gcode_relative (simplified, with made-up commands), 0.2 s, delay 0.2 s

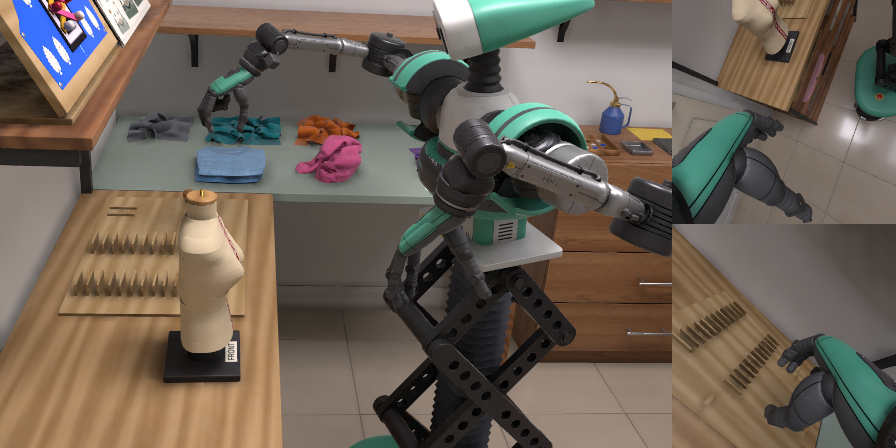R 440 -419 314, 1 0 -100, 100 -7 1, 53, tips 15 13 125, 24 81 126, 6 81 125, -10 40 66, -21 39 60. L 338 494 362, -23 27 -93, -60 72 36, 96, tips 15 12 123, 21 -106 124, 4 -106 125, -13 -107 122, -28 -104 102. Base. Camera 843 1387 910, -32 -85 -41, -94 33 6

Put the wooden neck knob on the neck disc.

T1 G91 G1 X4.5 Y-45.1 Z-18.3 A-0.4 B-0.1 C-1.0 S45.6
T1 M100 (thumb) 0.0 0.5 0.0
T1 M100 (index) 0.0 -0.2 0.0
T1 M100 (middle) 0.0 -1.4 0.0
T1 M100 (ring) -0.2 0.0 1.2
T1 M100 (little) 1.1 -0.4 0.6
